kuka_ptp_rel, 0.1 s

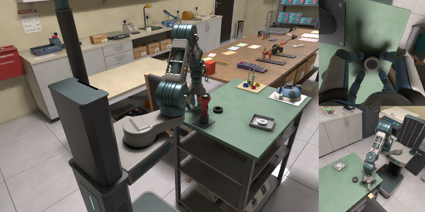R joints 20 -37 28 114 0 38 -35, 559 44 25, 0 0 -100, 62 78 0, 64, tips 0 -41 158, 41 0 157, 0 42 157, -42 0 158. Torso joints 584. Base. Camera -414 -586 690, 62 60 -49, 67 -74 -6

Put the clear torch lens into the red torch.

PTP_REL {A1 0.00, A2 -0.02, A3 0.04, A4 0.07, A5 0.01, A6 -0.11, A7 0.02}
